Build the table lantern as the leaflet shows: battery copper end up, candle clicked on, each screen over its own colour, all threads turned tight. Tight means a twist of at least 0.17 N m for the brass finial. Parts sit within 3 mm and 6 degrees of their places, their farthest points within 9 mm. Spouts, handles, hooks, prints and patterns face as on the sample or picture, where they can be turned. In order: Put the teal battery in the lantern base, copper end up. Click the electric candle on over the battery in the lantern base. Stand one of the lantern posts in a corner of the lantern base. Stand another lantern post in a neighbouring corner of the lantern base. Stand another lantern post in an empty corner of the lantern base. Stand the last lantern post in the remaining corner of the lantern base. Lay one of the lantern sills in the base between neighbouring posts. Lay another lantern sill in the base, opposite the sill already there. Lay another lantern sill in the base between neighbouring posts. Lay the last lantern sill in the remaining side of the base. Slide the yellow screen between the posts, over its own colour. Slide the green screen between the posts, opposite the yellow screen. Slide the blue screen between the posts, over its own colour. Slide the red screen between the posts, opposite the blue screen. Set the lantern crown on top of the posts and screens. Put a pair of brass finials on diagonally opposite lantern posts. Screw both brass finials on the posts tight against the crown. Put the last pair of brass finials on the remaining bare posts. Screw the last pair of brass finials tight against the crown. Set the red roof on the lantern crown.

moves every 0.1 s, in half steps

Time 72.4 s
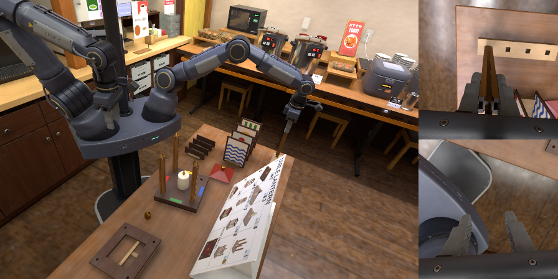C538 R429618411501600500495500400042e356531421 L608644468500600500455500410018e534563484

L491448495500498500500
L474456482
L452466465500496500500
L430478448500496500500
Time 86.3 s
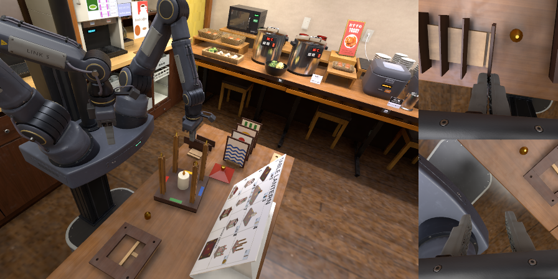C538 R434618391500600500539500408042e364531368 L497662458504600508460509409003e468535479

L484398462500490500500
L484398460499490502500
L484400460499490502500
L484400460500492500500
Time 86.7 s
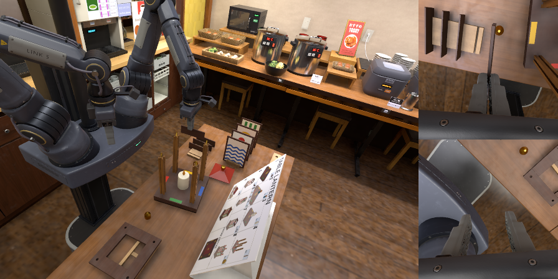C538 R434618391501600500539500408042e364531368 L494640449503600508467509406003e455529489

L484402460502492501500
L484406460502490501500
L485414465500490500500
L489432472
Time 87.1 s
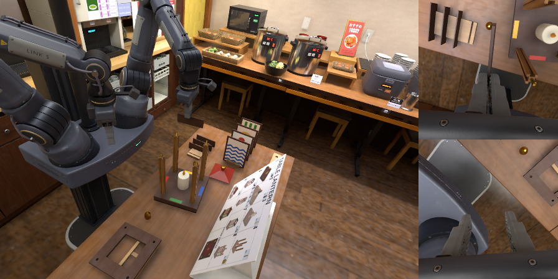C538 R434618391501600500539500408042e364531368 L491621441503600509473509404003e449528494

L493454481500496500500
L495478490
hold
hold
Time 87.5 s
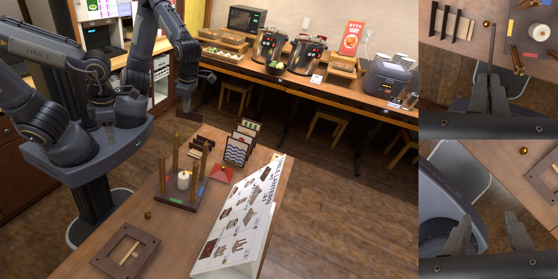C538 R434618391501600500539500408042e364531368 L490615439503600509474509404003e449528495

hold
L499498502
L500500500
L504504487
L506510471500502500500
L511516453500504500500
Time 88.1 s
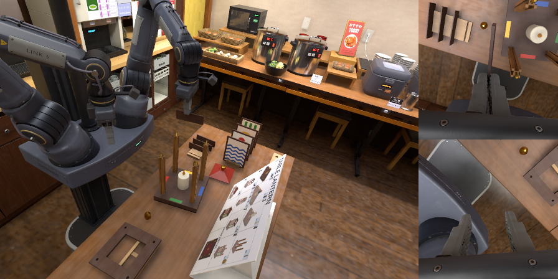C538 R434618391501600500539500408042e364531368 L491616436503600509474509404003e450528491

L515520442498504499500
L514520446
L511520455498502499500
L505520474
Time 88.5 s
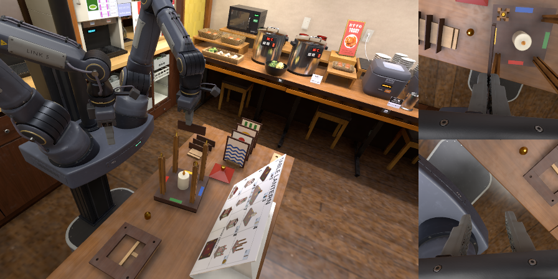C538 R434618391501600500539500408042e364531368 L494620424503600508472509404003e455529480

L501522488
L499524498
L498524501
L499514504
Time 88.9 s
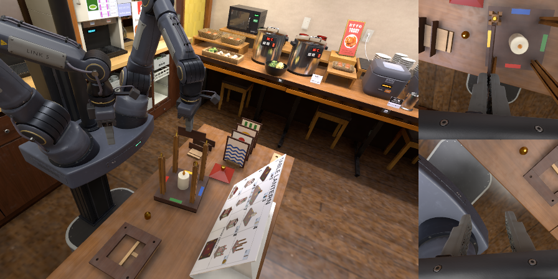C538 R434618391501600500539500408042e364531368 L494625423503600508472509404003e457530477

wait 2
L498498501
hold
L498500501
L498504501499500502500
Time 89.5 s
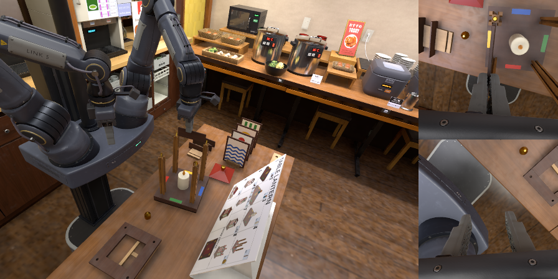C538 R434618391501600500539500408042e364531368 L494626423503600508472508404003e457530477

L498510501
L498514499
L498524501
L498532501
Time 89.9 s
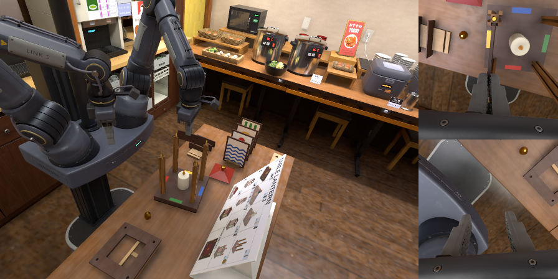C538 R434618391501600500539500408042e364531368 L494631423502600508472508404003e458531475

L498544501
L498552501
L498558501
L498560501500498500500
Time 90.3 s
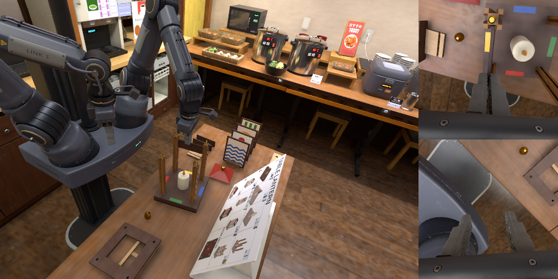C538 R434618391501600500539500408042e364531368 L494642423502600508472508404003e461533470

L498560501
L498560501
L498562501
L498560501
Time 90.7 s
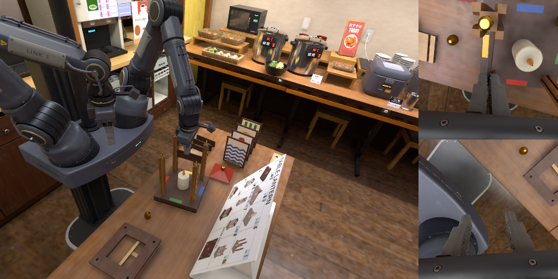C538 R434618391501600500539500408042e364531368 L494656423502600508472508404003e466537462

L498558501501498498500
L498556501
L498554499
L498550499
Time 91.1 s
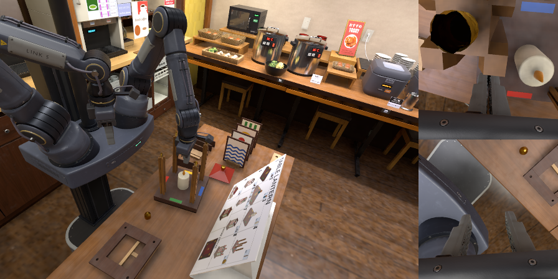C538 R434618391501600500539500408042e364531368 L494668422502600509473509404003e470542454

L498544501498498499500
L498538501
L499532502
L499528502
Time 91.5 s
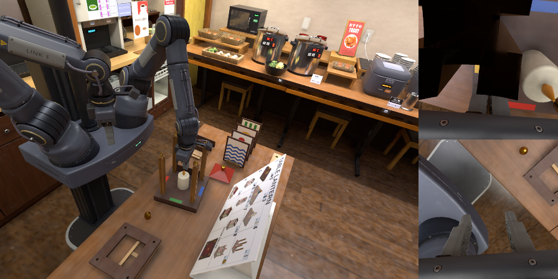C538 R434618391501600500539500408042e364531368 L494676422502600508474509404003e473547448

L498516501
hold
hold
L499498502500500500515
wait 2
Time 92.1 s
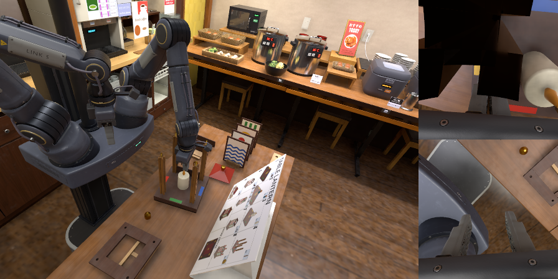C538 R434618391501600500539500408042e364531368 L494677422502600508474509404003e474548447

hold
L498496501
R498498499 L498492501
R491498487500504500500 L498478499
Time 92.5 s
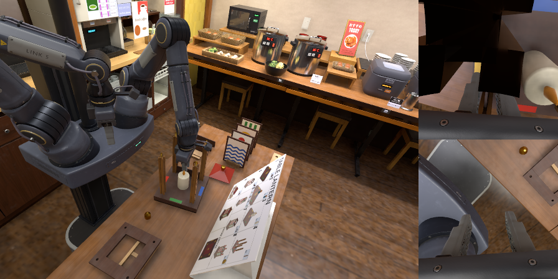C538 R434618390501600500539500408042e364531368 L493676422502600508474509404018e474548447

R482500468500510500500 L500458500
R468500445500518500500 L499430502
R459500426500524500500 L498408501
R455498412500528500500 L498398501
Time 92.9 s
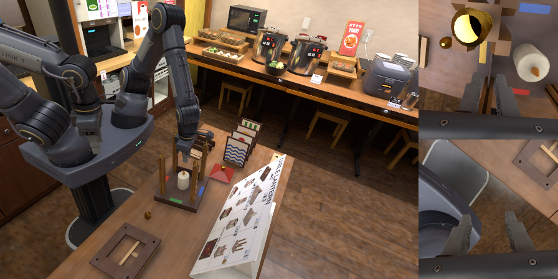C538 R427618377501600501525501403042e354533372 L493660422502600508474508404018e469540456

R454498408498528501500 L499404504
R453498409498528501500 L502426515499502502500
R457500417498526501500 L501452532499504502500
R467500434498520499500 L503476563502508501500
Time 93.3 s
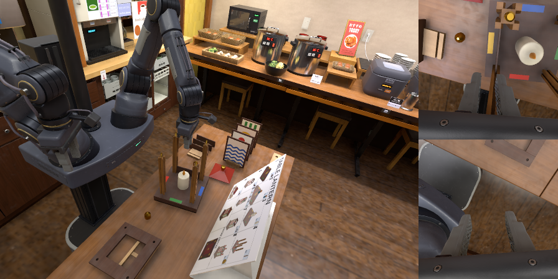C538 R418619359500600501505501400042e346535379 L494646427502600508472508404018e463534468

R477498456500514500500 L505496591502510499500
R489498480499508502500 L507514606500510500500
L507526612500510500500
L508540610500512500500
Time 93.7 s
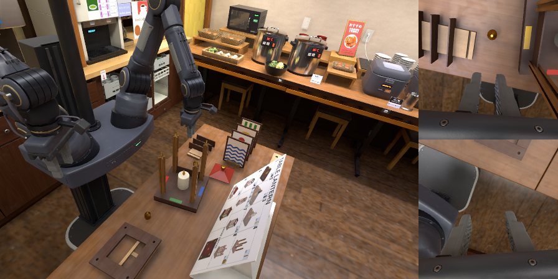C538 R416618355500600501501501400042e346535380 L496650449503600508465508407018e461532481

L505548604501512498500
L504552593502510499500
L505554585502510501500
L504546564500508500500
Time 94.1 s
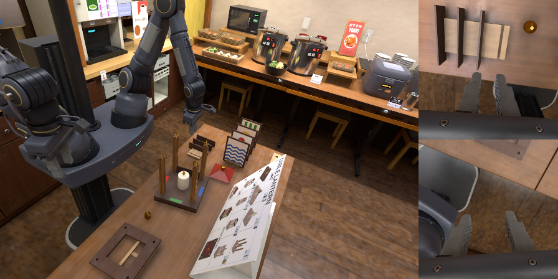C538 R416618355500600501501501400042e346535380 L497662468503600508457509410018e466534486

L502532542
L500514521
hold
hold
hold
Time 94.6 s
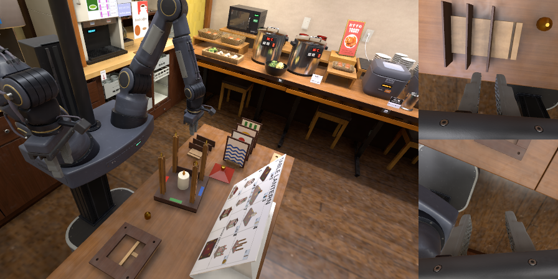C538 R416618355500600501501501400042e346535380 L497665472504600508456509410018e468535486

hold
L498500501
hold
L498500501500502500500
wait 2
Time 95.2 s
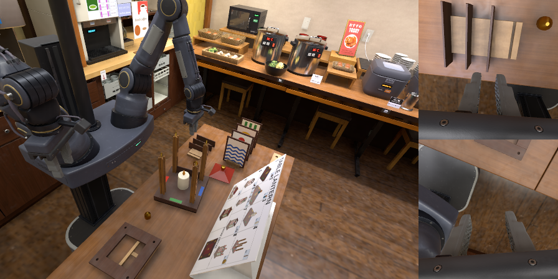C538 R416618355500600501501501400042e346535380 L497665472504600508456509411018e469535486

L504512499
L511528497
R499500502 L520544497
L522554496
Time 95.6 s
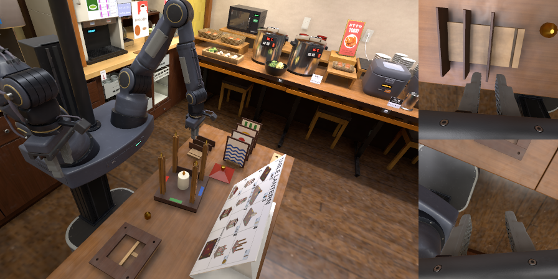C538 R416619355500600501501501400042e346535380 L500672472504600508456509411018e475539482

L518548497
R498498501 L511536499
L506526500
L502524501
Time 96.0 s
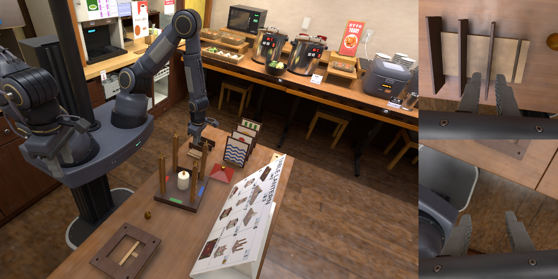C538 R416618355500600501501501400042e346535380 L503680471504600508456509411018e483545476

L501522502
L501520502500500500482
L499512502
hold
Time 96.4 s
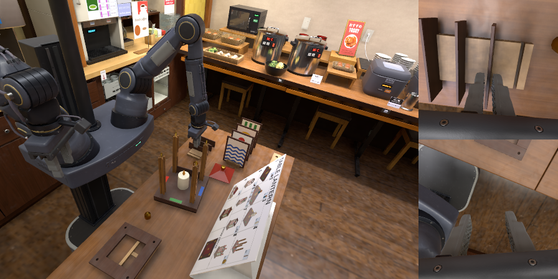C538 R416618355500600501501501400042e346535380 L503683471504600508456509411004e486548473

hold
hold
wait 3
L498496501
L498482501
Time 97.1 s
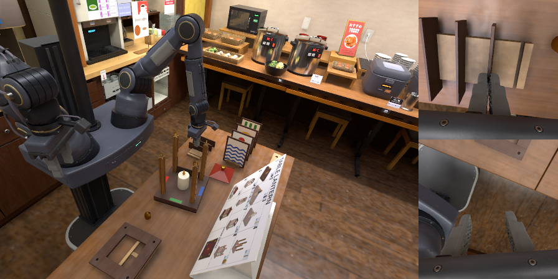C538 R416618355500600501501501400042e346535380 L503683471504600508456509411003e486548473

L500462500
L498438499500498500500
L497420497
L495406490500496500500
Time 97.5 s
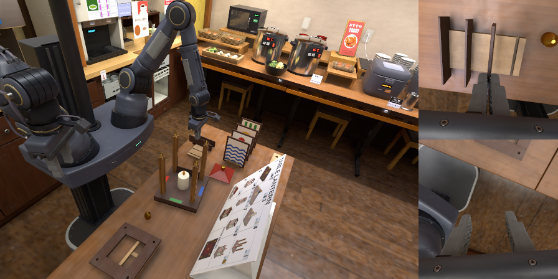C538 R416618355500600501501501400042e346535380 L503669471504600508457509410003e477540481

L493394481500496500500
L489392472500496500500
L487396465500496500500
L486400456500494500500
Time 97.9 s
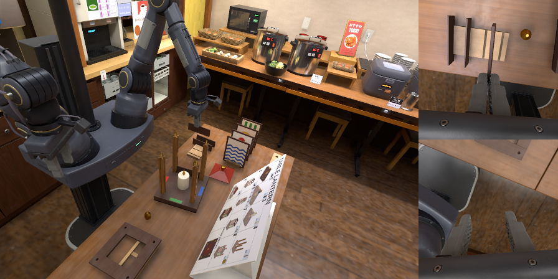C538 R416618355500600501501501400042e346535380 L501646464504600508460509409003e459531492

L485402450
L483410443500496500500
L480414434500496500500
L476428424499494502500
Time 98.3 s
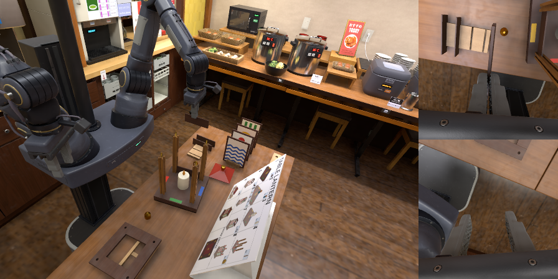C538 R416618355500600500501500400042e346535380 L497627451504600508463509408003e451529498

L473440413
L470456404500496500500
L467466397500496500500
L469476399500494500500
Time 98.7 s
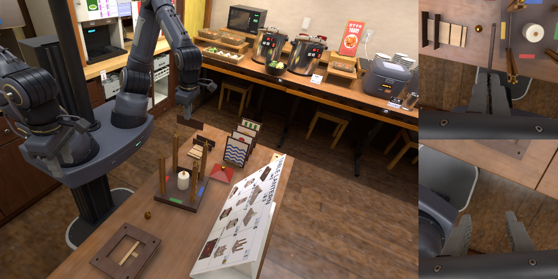C538 R416618355500600500501500400042e346535380 L490618431503600509466509406003e453529490

L469482397
L467488397500496500500
L467492397500496500500
L466496394498496499500
